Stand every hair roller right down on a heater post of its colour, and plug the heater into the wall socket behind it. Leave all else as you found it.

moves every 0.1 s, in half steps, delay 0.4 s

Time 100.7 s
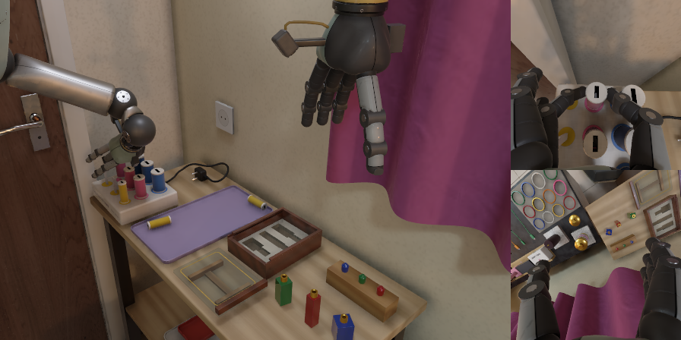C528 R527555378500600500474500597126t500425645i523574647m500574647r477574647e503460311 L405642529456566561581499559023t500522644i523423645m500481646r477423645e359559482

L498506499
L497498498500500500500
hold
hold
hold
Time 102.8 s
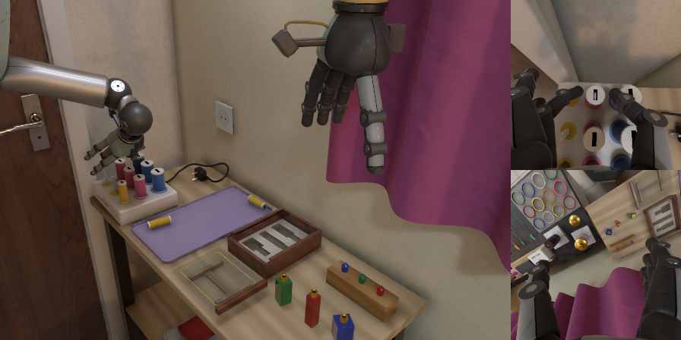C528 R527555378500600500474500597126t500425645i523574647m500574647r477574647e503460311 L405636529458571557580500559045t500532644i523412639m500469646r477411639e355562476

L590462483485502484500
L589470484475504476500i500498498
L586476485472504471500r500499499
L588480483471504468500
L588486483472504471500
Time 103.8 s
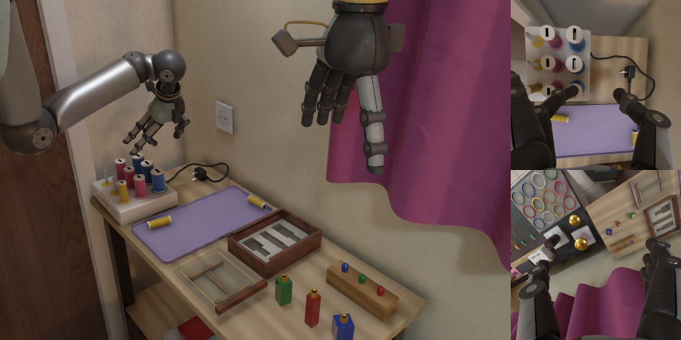C528 R527555378500600500474500597126t500425645i523574647m500574647r477574647e503460311 L448622522490596527581492558048t500534645i523400631m500468647r477398629e400584445

L589538484485496484500
L586548485488496486500
L585560484490494490500
L578566486495494494500
L568572486496494495500
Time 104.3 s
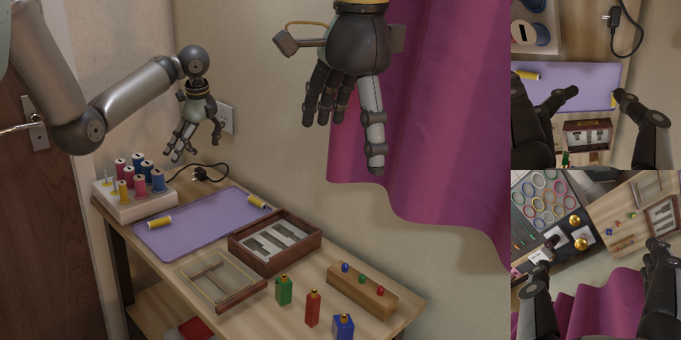C528 R527555378500600500474500597126t500425645i523574647m500574647r477574647e502460311 L474628517508599508578489562048t500534645i523400631m500468647r477397629e417581447

L555572486
L537562490e512484531
L521548496501498498500e511488518
L508526496
hold
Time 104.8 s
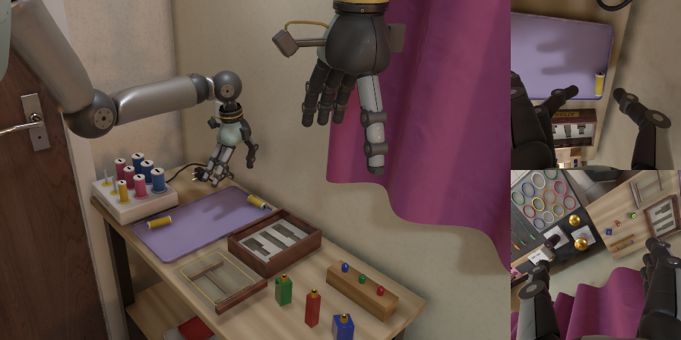C528 R527555378500600500474500597126t500425645i523574647m500574647r477574647e503460311 L494645513513599502574489566048t500534645i523400631m500468647r477397629e418577460

L498498499
hold
L498500499t500498500i500498498m500502500
L496512502t500495500m500505500
L495526504t500491500m500509500
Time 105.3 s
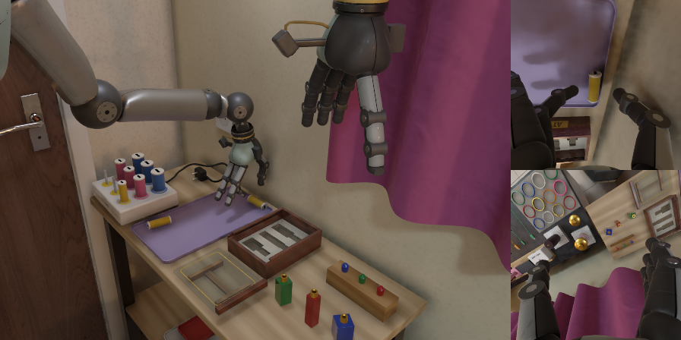C528 R527555378500600500474500597126t500425645i523574647m500574647r477574647e503459311 L498654513514599503573488567048t500534645i523400631m500468647r477397629e419576462

L496528505t500489500i500497497m500511500
L498526503500498500500t500488500m500512500
L497522500t500496500m500502500
L496518499t500493498i500498498m500510497r500502502
L497508498t500499500i500496497m500502500r500499500
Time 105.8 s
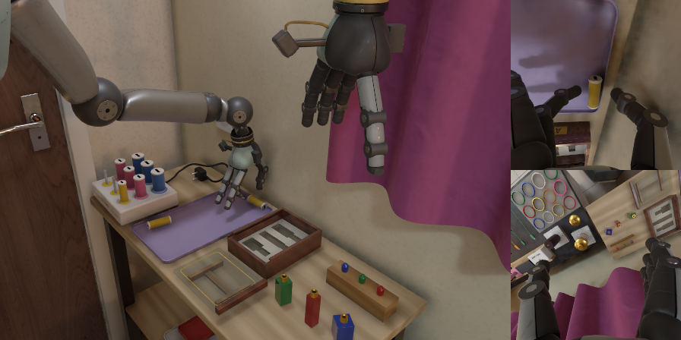C528 R527555378500600500474500597126t500425645i523574647m500574647r477574647e503459311 L498659514514599503573488567030t500525645i523401632m500477647r477397629e420575465

Lt500495500m500504500
Lt500496499i500497497m500504499r500501500
Lt500489496i500501501m500517493r500503503
Lt500482492i500506505m500527486r500505505
Lt500481491m500528485r500506505
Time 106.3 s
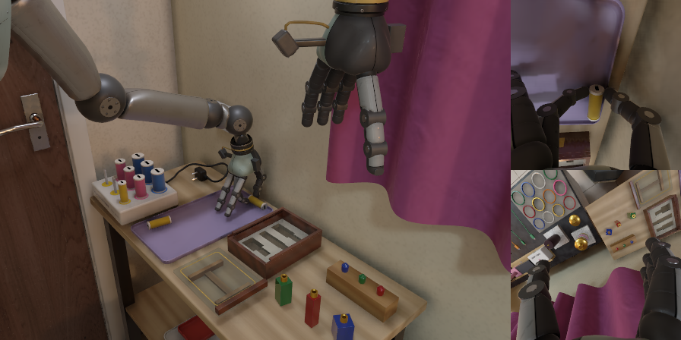C528 R527555378500600500474500597126t500425645i523574647m500574647r477574647e503459311 L498663514514599503573488568019t500520645i523399631m500483646r477397629e421574466

L500496497502500501500t500480491i500506505m500528486r500507505
L499482494503504502500i500506505r500506505
L502466491507508508500i500507505r500506504
L502456477517516518500r500506504
L503454462527526528500
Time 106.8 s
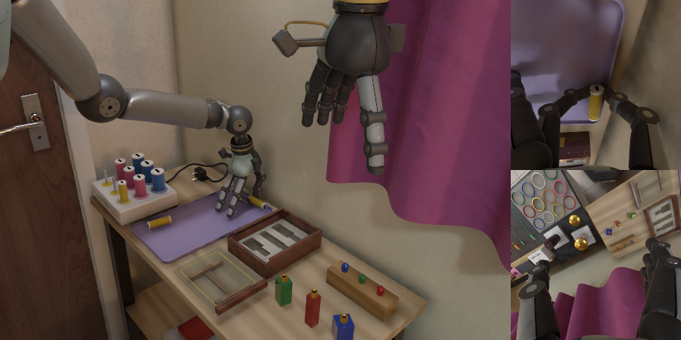C528 R527555378500600500474500597126t500425645i523574647m500574647r477574647e503459311 L498663514513599503573488567014t500518644i523404635m500486645r477407637e421574466

L498462456536530532500i500504502r500504502
L492468461545532534500i500504502
L476468475552532531500i500504503r500502501
L466462492555530526500i500505503r500504502
L456460505554530521500
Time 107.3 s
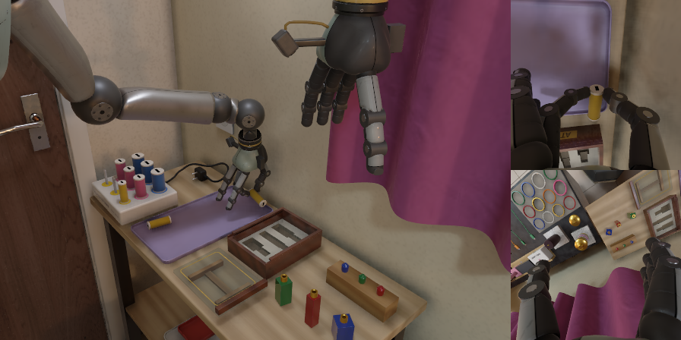C528 R527555378500600500474500597126t500425645i523574647m500574647r477574647e503459311 L498653508498598521586491551014t500518644i523411640m500486645r477413641e418574466

L455462514555530516500i500499499
L456472519556530512500i500499499r500503501
L460480523553528510500i500501500
L468494523548528506500r500503501
L479508522545526504500i500503501r500502501e564466508
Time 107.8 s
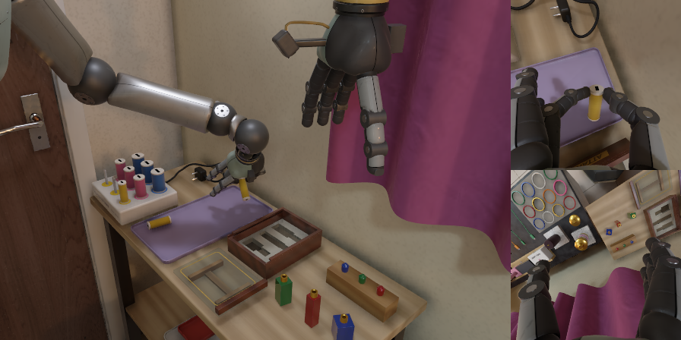C528 R527555378500600500474500597126t500425645i523574647m500574647r477574647e503459311 L489643507491572568598494520014t500518644i523418644m500486645r477418644e413566483

L484518521543526502500i500503501e573484482
L491530518542528501500e576504455
L496542519541530498500i500503501e571524428
L499542514534528498500
L501538506524522498500
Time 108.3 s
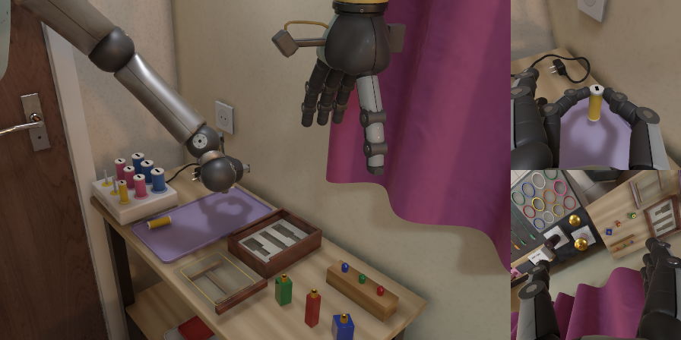C528 R527555378500600500474500597126t500425645i523574647m500574647r477574647e503460311 L483642515510535593599495491014t500518644i523420644m500486645r477422645e426554490

L500526500514512498500
L500508497506504499500
hold
hold
hold
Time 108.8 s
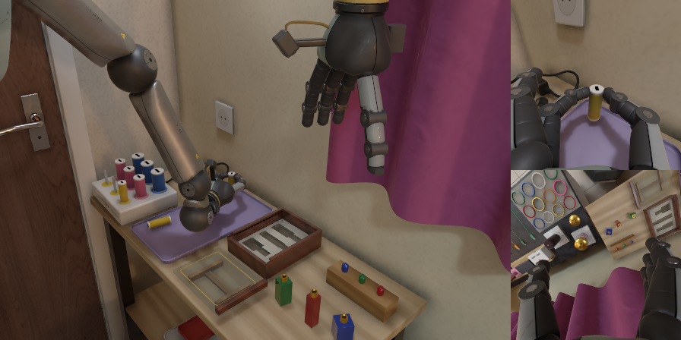C528 R527555378500600500474500597126t500425645i523574647m500574647r477574647e503459311 L484651518531507595595498469014t500518644i523423645m500486645r477422645e437563472

hold
L497498498
L497502498500502500500
L498506499
L498506499
L498506499
L498508499
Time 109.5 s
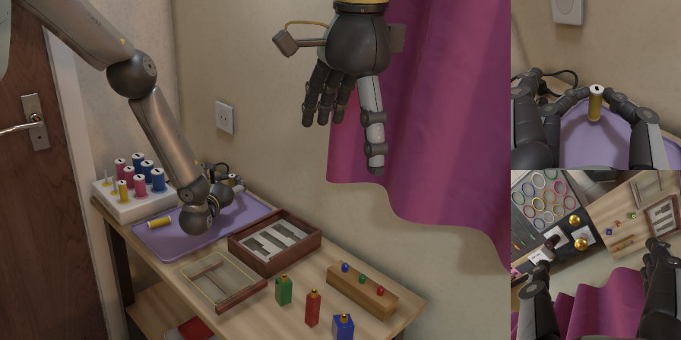C528 R527555378500600500474500597126t500425645i523574647m500574647r477574647e503459311 L483652518532507594595499468014t500518644i523423645m500486645r477422645e436563472

L498508499
L497506498
L497506498
L498508499497500500500
L497496498499500502500
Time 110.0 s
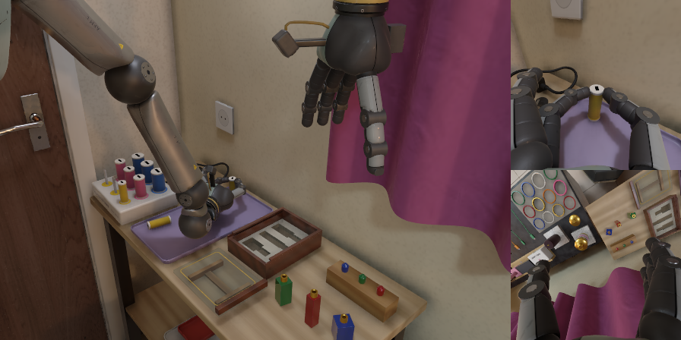C528 R527555378500600500474500597126t500425645i523574647m500574647r477574647e503459311 L483655518532507594595499468014t500518644i523423645m500486645r477422645e436565468

hold
hold
hold
hold
hold
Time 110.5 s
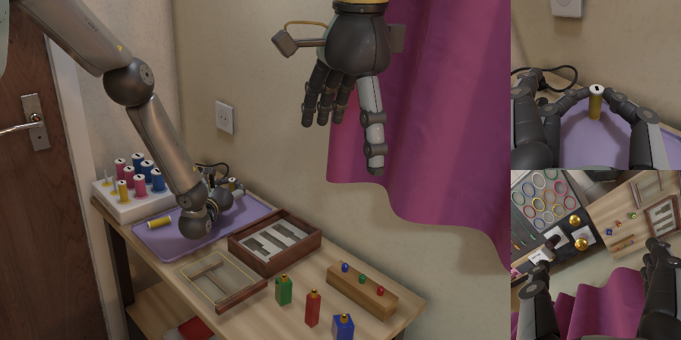C528 R527555377500600500474500597126t500425645i523574647m500574647r477574647e503460311 L483655518532507594595499468014t500518644i523423645m500486645r477422645e436565468

L498498499498500499500t500490496m500515494
Lt500499500m500501500
Lt500501500m500499500
hold
Lt500501499m500500499
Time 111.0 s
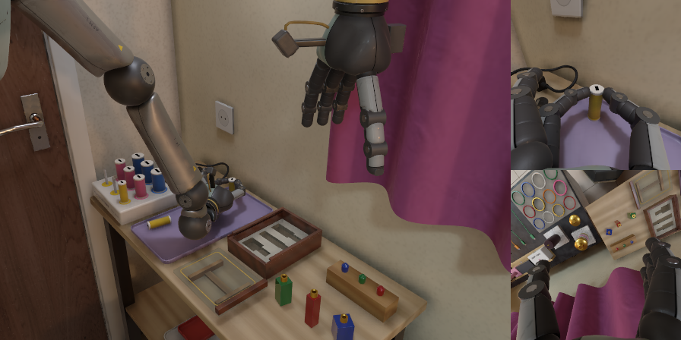C528 R527555377500600500474500597126t500425645i523574647m500574647r477574647e503459311 L483655518532508594595499468014t500518644i523423645m500486645r477422645e436565468

Lt500501500i500498499m500499500r500498499
Lt500505500i500497499m500495500r500497499
Lt500508500i500486493m500491500r500487493
Lt500507501i500483491m500493501r500485491
Lt500504501i500484490r500483489
Li500489492m500498501r500488491
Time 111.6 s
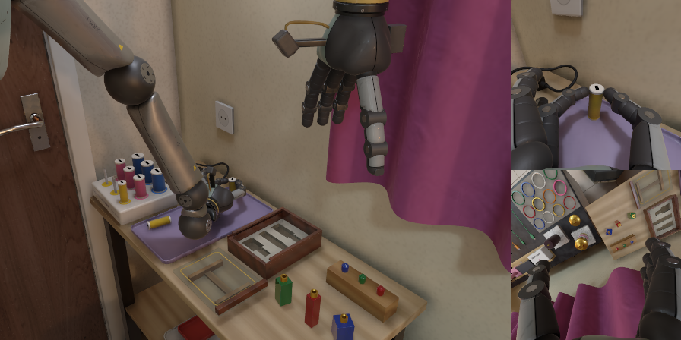C528 R527555378500600500474500597126t500425645i523574647m500574647r477574647e503459311 L483655518532508594595499468021t500521644i523421644m500482646r477421645e436565468

Lr500491493
L498496499496502502500i500494494
L498494499488504506500i500496496
L499494502477504510500i500496497
L498492503468506513500i500498498r500499499
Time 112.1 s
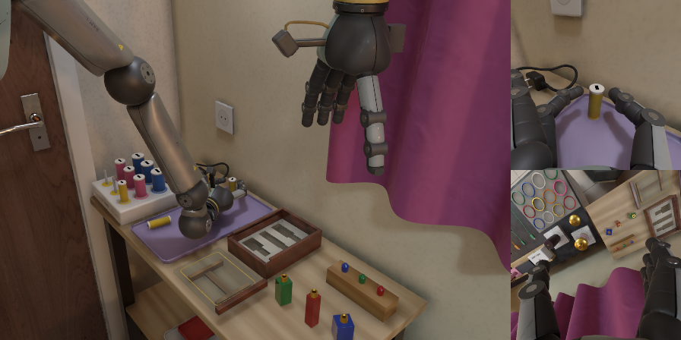C528 R527555378500600500474500597126t500425645i523574647m500574647r477574647e503459311 L483655518532508594595499468034t500527645i523402633m500475647r477402633e436565468

L498492503461510516500i500496496r500499499
L498492503457512518500i500498498
L499492502456512519500
L499494502458510519500r500498498e497420558
L499496502464508515500e482440547
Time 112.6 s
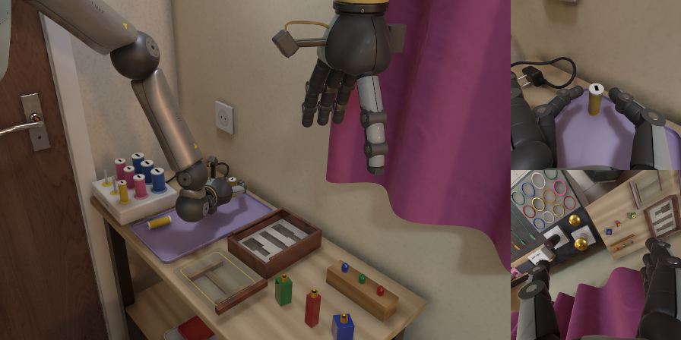C528 R527555378500600500474500597126t500425645i523574647m500574647r477574647e503459311 L483654519536537586592500461034t500527645i523398630m500475647r477399631e437551486

L499496502472508511500e474458538
L498496499482506507500
L498496499
hold
hold
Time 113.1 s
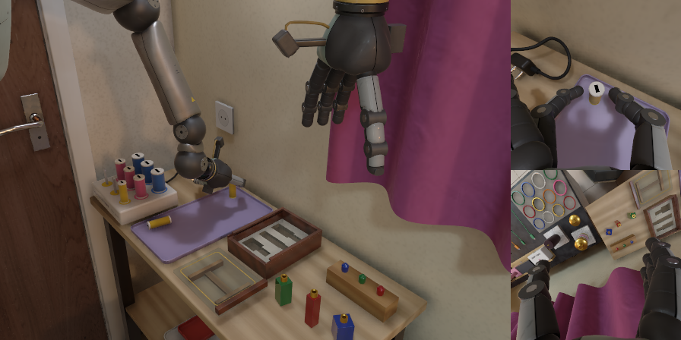C528 R527555378500600500474500597126t500425645i523574647m500574647r477574647e503459311 L483654519535566566589499454034t500527645i523397629m500475647r477399631e434532501

hold
hold
hold
L497496500
hold
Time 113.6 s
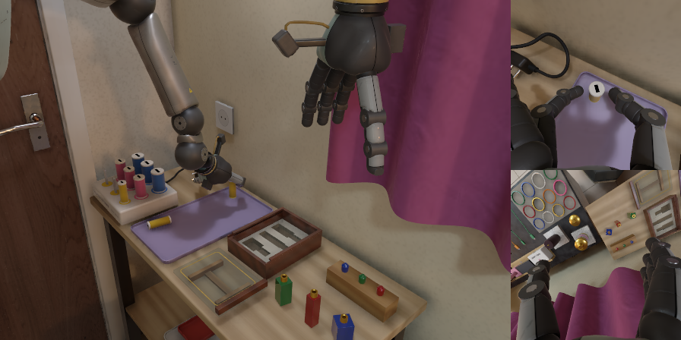C528 R527555378500600500474500597126t500425645i523574647m500574647r477574647e503459311 L483654519535568564588499453034t500527645i523397629m500475647r477399631e433531502

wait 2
L502498501t500496500m500504500r500498498e494506501
L505498504t500492500m500507500e492506501
Lt500494500m500505500e494504501
Lt500494500m500505500
Lt500494500m500505500
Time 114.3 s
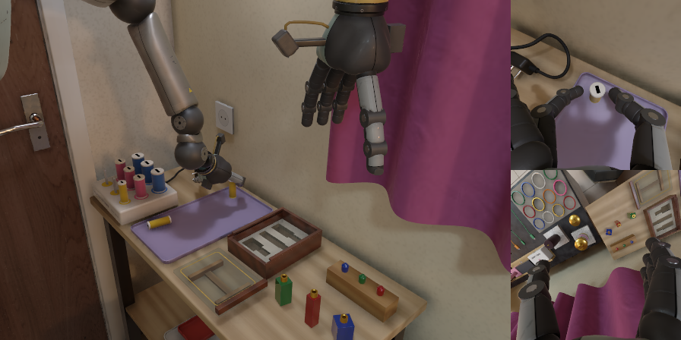C528 R527555378500600500474500597126t500425645i523574647m500574647r477574647e503459311 L484654520535568564588499453033t500527645i523397629m500475647r477399631e433531502

Lt500496499i500501501m500505499r500498498
Lt500490496i500504504m500515494r500501500
Lt500483492i500506505m500526487r500503503
Lt500480491i500506505m500531484r500505504
Li500506505m500530485r500505504
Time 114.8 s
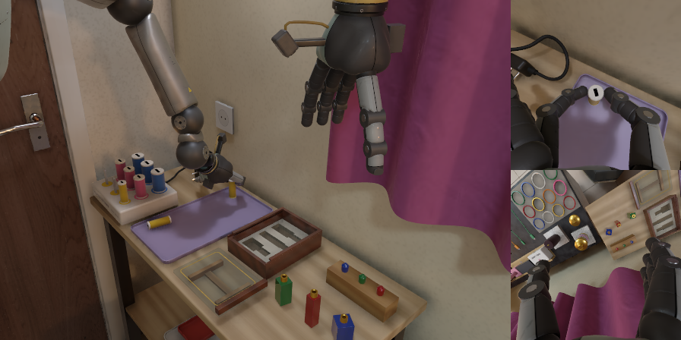C528 R527555378500600500474500597126t500425645i523574647m500574647r477574647e503459311 L484654520535568564588499453019t500519645i523397629m500482647r477400631e432532502

L497488498i500506505r500506504
L496472499499496502500i500507505r500505504e475490516
L486452502496492502500r500504503e460480527
L472436504496488502500r500505503e449468534
L457426508496486502500i500504503r500502501e444462535
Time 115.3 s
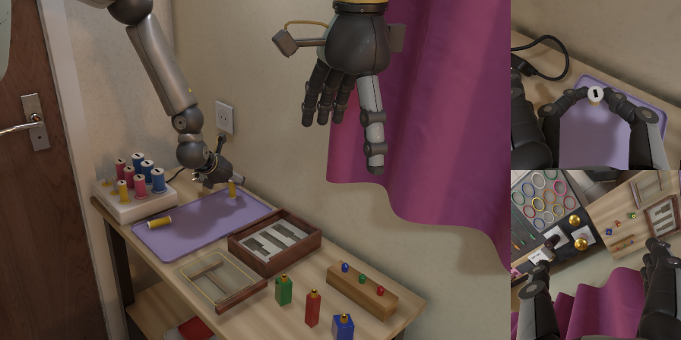C528 R527555378500600500474500597126t500425645i523574647m500574647r477574647e503459311 L484654520535568564588499453015t500517644i523404635m500484646r477406636e432531503

L440426510495482504500i500505503
L429430512495478504500i500504502r500502501
L419440512495476504500i500501500r500504502
L413450512496476502500i500501501
L410460510498474503500i500504502r500504502
